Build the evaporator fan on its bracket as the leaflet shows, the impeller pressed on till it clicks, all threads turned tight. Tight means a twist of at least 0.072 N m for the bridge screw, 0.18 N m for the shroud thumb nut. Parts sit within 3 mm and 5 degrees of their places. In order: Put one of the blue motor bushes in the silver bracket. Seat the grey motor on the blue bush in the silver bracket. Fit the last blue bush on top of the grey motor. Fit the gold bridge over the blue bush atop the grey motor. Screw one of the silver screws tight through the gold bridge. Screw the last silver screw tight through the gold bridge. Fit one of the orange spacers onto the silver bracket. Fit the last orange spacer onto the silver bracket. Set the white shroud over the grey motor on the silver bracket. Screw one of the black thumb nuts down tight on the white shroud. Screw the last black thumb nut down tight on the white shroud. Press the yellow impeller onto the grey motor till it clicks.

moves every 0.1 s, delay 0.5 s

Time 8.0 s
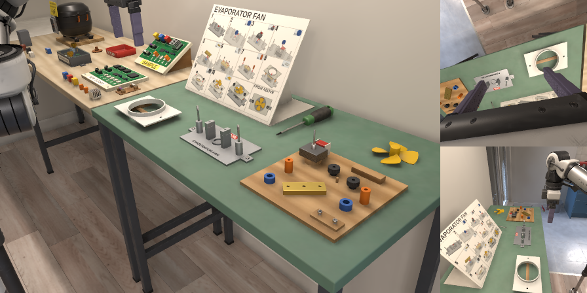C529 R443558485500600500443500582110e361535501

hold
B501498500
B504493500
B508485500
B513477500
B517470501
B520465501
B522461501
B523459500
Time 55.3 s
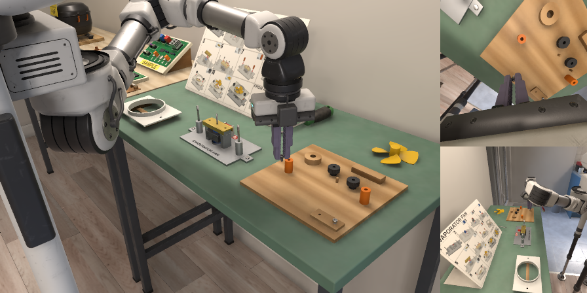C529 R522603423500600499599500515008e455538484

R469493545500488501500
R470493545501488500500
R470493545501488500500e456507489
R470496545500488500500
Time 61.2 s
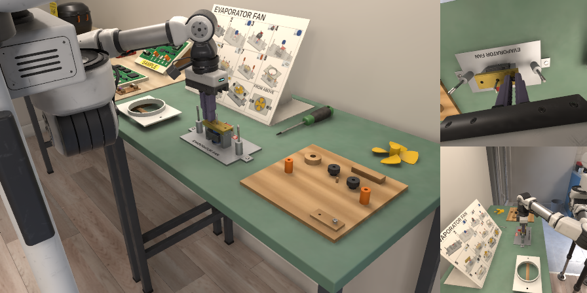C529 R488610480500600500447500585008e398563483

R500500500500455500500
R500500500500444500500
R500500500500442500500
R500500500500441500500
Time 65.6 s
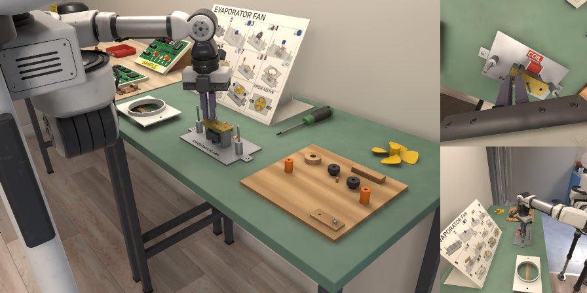C529 R488609480500600500592500461007e398553481

R500500500500560500500
R499500500500560500500
R499500500500559501500e499494499
R500500500500559501500
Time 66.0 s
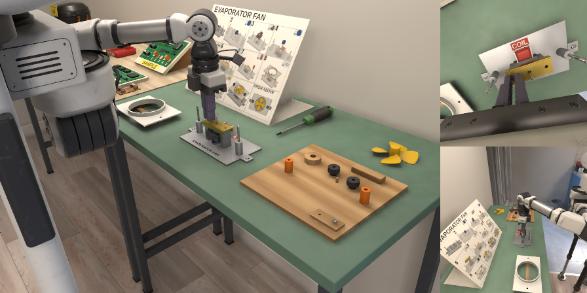C529 R488609480500600500533500406007e398560482

R500500500500559501500
R500500500500559500500e500506501
R500500500500559500500e499494499
R500500500500559500500
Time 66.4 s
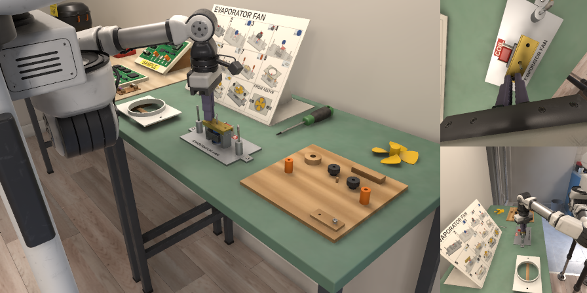C529 R488609480500600500452500412007e398564483

R500500500500559500500
R500500500500559500500e502506501
R500500500500559500510e500493499
R500500500500560500508
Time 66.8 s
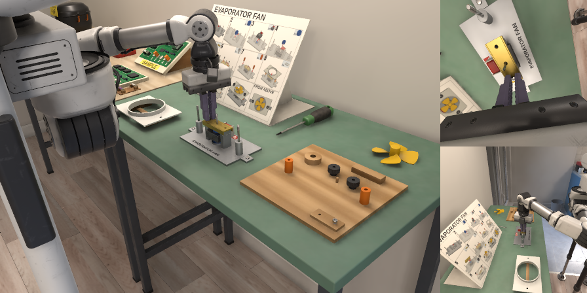C529 R488609480500600500403500476007e398563483

R500500500500556500500
R500500500500536501500
R500500500500515501500
hold
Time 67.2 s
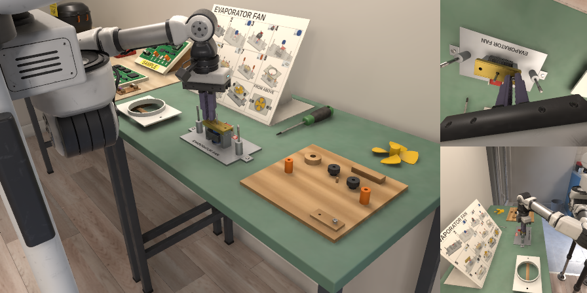C529 R488609480500600500417500555007e398564483

R500500500500496500500
R500500500500476500500
R500500500500455500500
R500500500500443500500e497485497
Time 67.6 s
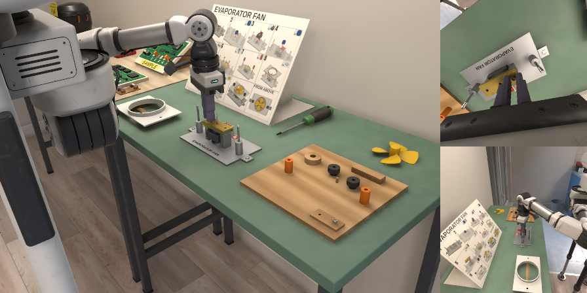C529 R488609480500600500465500594015e399565483

R500500500500441500500
R500500500501441500500
R500500500500441500500
R500500500500441499500
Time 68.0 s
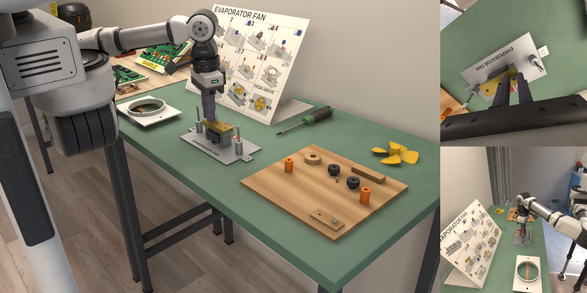C529 R488609480499600500448500585015e399563483

R500500501500441499500
R500500500500441500500
R500500500500441500500
R500500500500441500500
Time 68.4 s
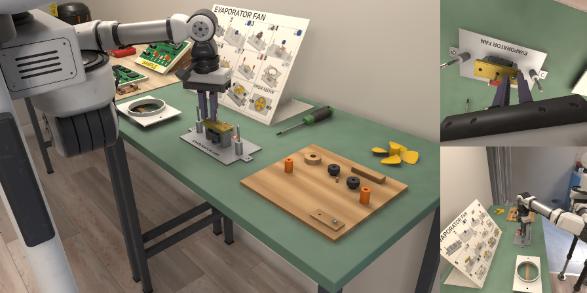C529 R488609480499600500402499519015e398557482

R500499500500441500500e501479494
R500499500500441500500
R500500500500441500500e500482494
R500500500500441500500e499498499
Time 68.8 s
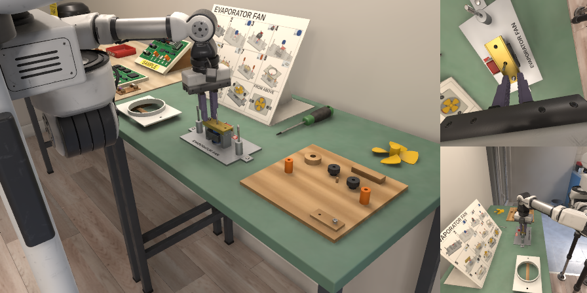C529 R488609480500600500420500440015e398550480

R500500500500441500500
R500500500500441500500e499501500
R500500500501441500500e499501500
R500500500501441500500e499501500
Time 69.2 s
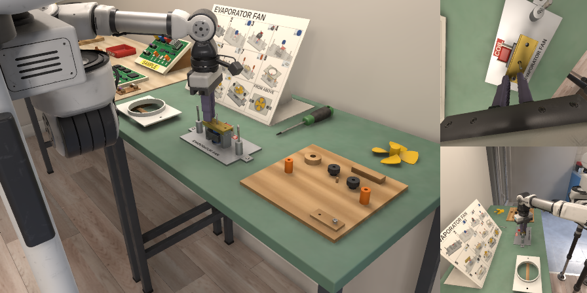C529 R488609480500600500490500401015e398542478

R500500500500441500500e499502501
R500500500500440500500
R500500500500440500485e500496499
R500500500500441500500e499504501
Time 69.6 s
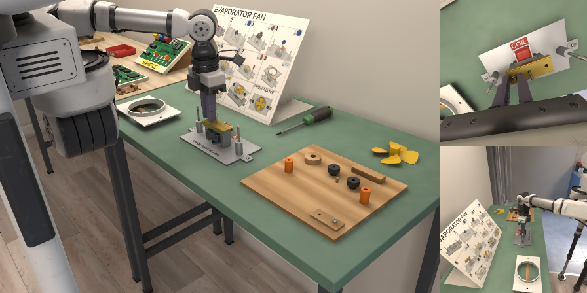C529 R488609480500600499567500426015e398543478

R500500500500445500500e498508502
R500500500500464500500
R500500500500485500500
hold
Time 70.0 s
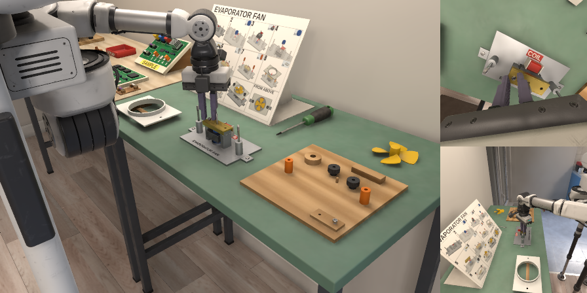C529 R488609480500600500600500500015e398541478

hold
hold
hold
R500500500500523500500
